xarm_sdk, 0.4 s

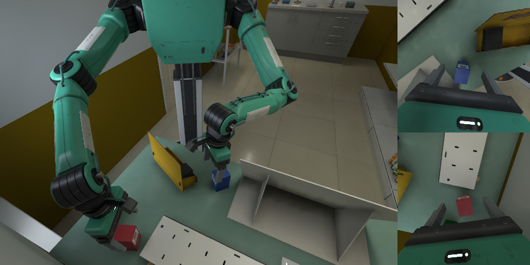R 801 -194 123, 3 23 -97, 99 -13 0, 92. L 624 62 131, 3 -8 -100, -96 -29 0, 92. Base. Camera 1039 -8 672, -74 5 -67, 7 100 -1
right.set_servo_cartesian([801.0, -194.2, 122.9, -179.8, -13.4, 82.3])
right.set_gripper_position(713)
left.set_servo_cartesian([623.7, 61.8, 130.7, -179.9, -4.8, -73.2])
left.set_gripper_position(708)
base.move(0.0, 0.0, 0.0)

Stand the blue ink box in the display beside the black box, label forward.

right.set_servo_cartesian([801.0, -194.6, 122.8, -179.8, -13.5, 82.3])
left.set_servo_cartesian([619.3, 67.1, 123.8, -180.1, -4.7, -73.2])
base.move(-0.1, 0.0, 0.0)
